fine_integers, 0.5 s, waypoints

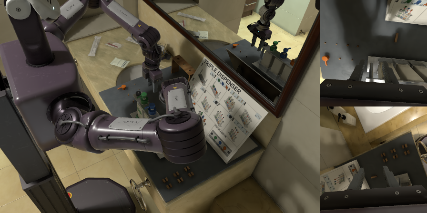R 439 -272 230, 24 -20 -95, -90 31 -29, 46. L 492 136 174, 0 -1 -100, 2 -100 1, 42. Base. Camera 31 -716 1080, 35 58 -73, 87 -50 1
43887,-27190,22975,-17324,24781,-4587,4558,49213,13635,17358,31363,329,-66,4211,0,0,0

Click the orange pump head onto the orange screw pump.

43924,-27162,22962,-17328,24793,-4591,4558,44076,30553,9816,31405,185,-51,4211,7,-5,1
